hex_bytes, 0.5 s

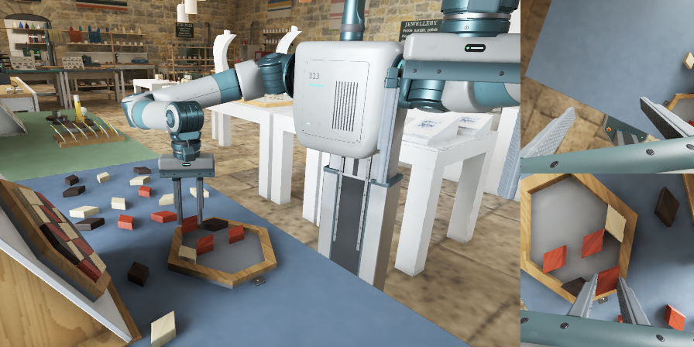R -170 402 792, 0 100 0, -99 0 -12, 38. L 227 143 400, 0 100 0, -95 0 31, 128. Base. Camera 458, 1 33 94, 100 -2 0

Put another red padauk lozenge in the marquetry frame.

7FE8028F5800800800BAB800800800800800800000800800800
